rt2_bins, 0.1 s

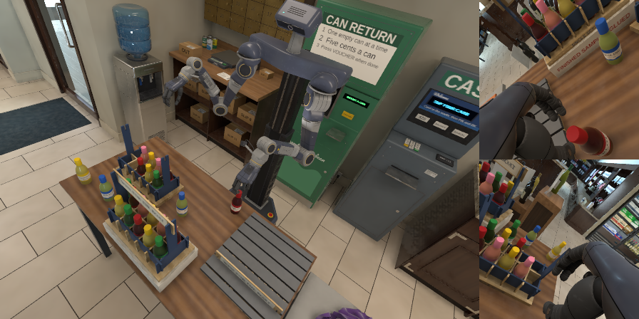R 422 -409 345, 24 0 -97, 97 -4 24, 38, tips 15 20 124, 24 73 125, 7 74 125, -10 40 66, -21 39 60. L 472 138 176, 0 0 -100, -100 0 0, 39, tips 15 -20 124, 24 -74 125, 6 -74 125, -10 -40 66, -21 -39 60. Base. Camera 1110 487 1013, -63 -38 -67, -63 76 15

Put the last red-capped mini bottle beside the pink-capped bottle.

0 128 128 128 128 128 128 152 128 128 128 128 128 128 128 128 128 128 128 128 128 128 128 128 128 125 128 128 128 150 128 128 128 128 128 128 128 128 128 128 128 128 128 128 128 128 128 128
